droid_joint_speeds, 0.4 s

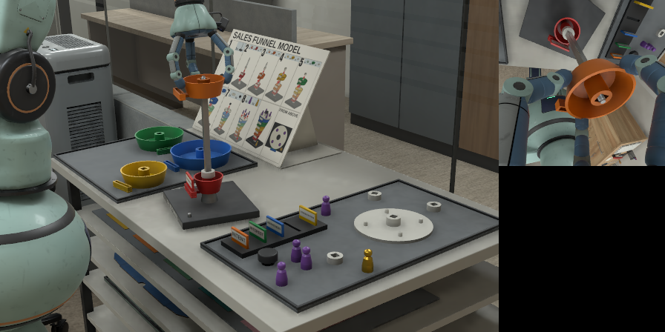R joints -20 9 111 -20 64 134, 370 66 1049, -7 -30 -95, -22 -92 31, 68, tips 0 -21 147, 46 26 147, -45 26 147. Torso joints 275. Base. Camera -327 -1188 1389, 51 79 -34, 83 -55 -3

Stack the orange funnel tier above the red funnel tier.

[0.02, 0.31, 0.19, -0.12, -0.48, 0.20, 0.62, 0.000, 0.000, 0.000, 0.000, 0.000, 0.000, 0.000, 0.000, 0.000, 0.000, 0.000, 0.000, 0.000]
